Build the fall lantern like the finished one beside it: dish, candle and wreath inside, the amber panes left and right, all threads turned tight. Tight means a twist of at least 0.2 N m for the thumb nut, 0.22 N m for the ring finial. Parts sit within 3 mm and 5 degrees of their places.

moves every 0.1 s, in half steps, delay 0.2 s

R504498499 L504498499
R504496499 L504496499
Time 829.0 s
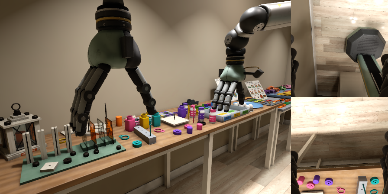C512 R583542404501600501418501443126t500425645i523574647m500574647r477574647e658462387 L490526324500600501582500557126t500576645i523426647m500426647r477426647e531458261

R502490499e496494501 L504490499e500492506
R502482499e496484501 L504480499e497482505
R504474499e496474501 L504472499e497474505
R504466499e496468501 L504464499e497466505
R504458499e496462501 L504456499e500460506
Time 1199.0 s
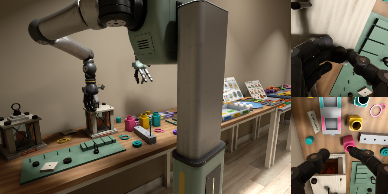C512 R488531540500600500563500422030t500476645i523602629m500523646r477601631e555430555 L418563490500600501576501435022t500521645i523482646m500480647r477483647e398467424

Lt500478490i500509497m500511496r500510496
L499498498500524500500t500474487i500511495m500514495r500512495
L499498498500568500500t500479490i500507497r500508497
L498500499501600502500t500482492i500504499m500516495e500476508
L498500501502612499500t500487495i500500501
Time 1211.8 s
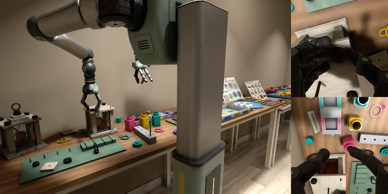C512 R488531540500600500563500422030t500476645i523602629m500523646r477601631e555431555 L418563488499600501412500453029t500524645i523478646m500478647r477478646e397464423

L510502499500414500500e502514501
L506506498500458500500
L501508498
hold
hold
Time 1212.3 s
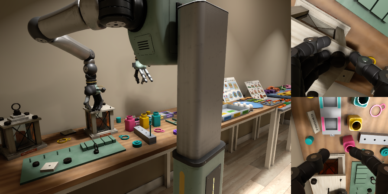C512 R488531540500600500563500422030t500476645i523602629m500523646r477601631e555431555 L419564489499600501453500411029t500524645i523478646m500478647r477478646e397466424

hold
L501498498
hold
L501496498
hold
L501498498
hold
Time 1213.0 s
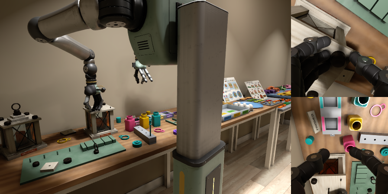C512 R488531540500600500563500422030t500476645i523602629m500523646r477601631e555431555 L419564488499600501453500412029t500524645i523478646m500478647r477478646e397465424

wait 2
Lt500496500i500503500m500504500r500503500
Lt500494500i500504500m500505500r500504500
Li500505500m500505500r500504500
Lt500494500i500505500m500505500r500504500
Lt500494500i500505500m500501500r500504500
Lt500494499i500505500r500504500
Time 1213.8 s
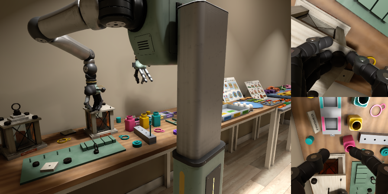C512 R488531540500600500563500422030t500476645i523602629m500523646r477601631e555431555 L419564488499600501453500412020t500519645i523483646m500482647r477482646e397465424

Lt500500499i500505500r500504500
Li500505500r500504500
Li500505500r500499500
Li500505500r500499500
Li500505500
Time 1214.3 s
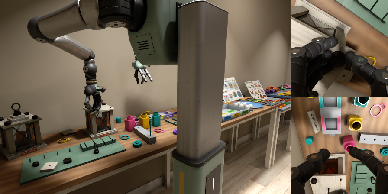C512 R488531540500600500563500422030t500476645i523602629m500523646r477601631e555431555 L419564488499600501453500412019t500518645i523490647m500481647r477485647e397465424

Li500505500
Lt500492497i500503498m500506498r500505498
Lt500485494i500505497m500510497r500509497
hold
Lt500486494i500504498m500510497r500509497
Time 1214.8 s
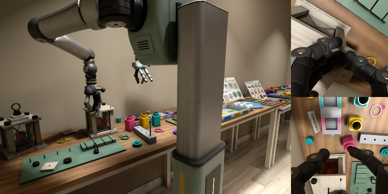C512 R488531540500600500563500422030t500476645i523602629m500523646r477601631e555431555 L419564488499600501453500412016t500516644i523496645m500482647r477486646e397466424

Lt500484493i500504498m500512496r500510496
Lt500481491i500505497m500514495r500512495
Lr500513495
Lt500479490i500504498m500516494r500514495
Lt500477488i500504499m500518493r500516494
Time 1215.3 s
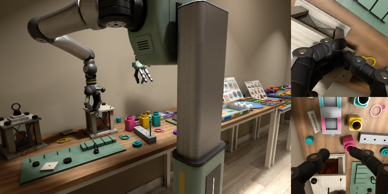C512 R488531540500600500563500422030t500476645i523602629m500523646r477601631e555431555 L419564488499600501453500412013t500513643i523502642m500483647r477486646e397466424

Lt500474486i500505498m500520492r500518493
Lt500475485r500519492
L500498500502508499500t500475485i500503498m500521491r500520491
L500500500502522499500t500476486i500502499
L500502500500532500500
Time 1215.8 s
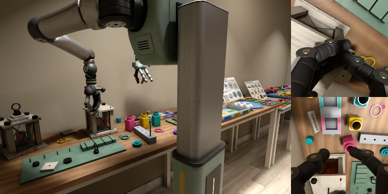C512 R488531540500600500563500422030t500476645i523602629m500523646r477601631e555431555 L419564488499600501451500413011t500511642i523507639m500482647r477485647e397465424

L500502500500536500500
L498502501502538499500
L498502501502538499500
L498502501500538500500
L498502501500538500500
